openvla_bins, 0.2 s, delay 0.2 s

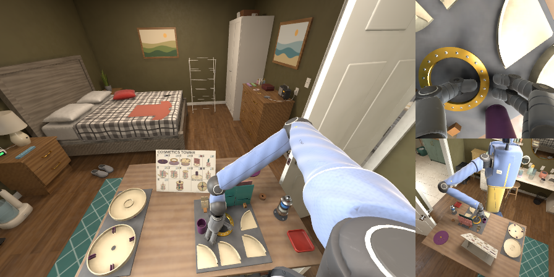R 49 524 830, 1 83 56, -58 46 -67, 28, tips 0 -26 159, 15 25 160, -15 25 160. Head -26 34. Camera 913, -2 -83 -56

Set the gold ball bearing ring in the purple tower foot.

128 129 129 128 128 128 38 128 130 128 128 124 128 128 124 128 128 128
